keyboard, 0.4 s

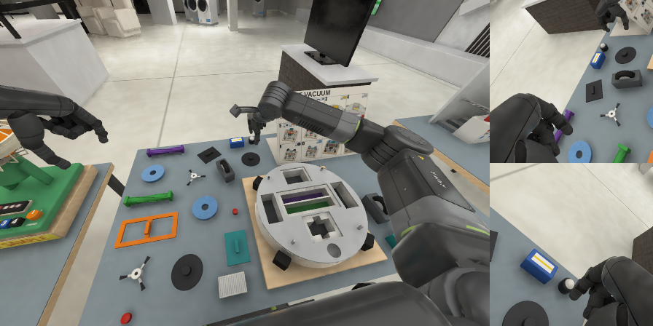R 38 403 499, 0 100 0, -26 1 96, 35, tips 15 13 124, 15 81 125, 6 44 74, -10 40 66, -22 39 60. L -309 220 229, 0 100 0, -40 0 -92, 40, tips 15 -9 125, 15 -84 125, 6 -44 74, -10 -40 66, -21 -39 60. Base. Head -11 46. Camera 1376, 1 75 66, 100 -1 0

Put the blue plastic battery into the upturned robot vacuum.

R> a47 f40 w67 e2 x1
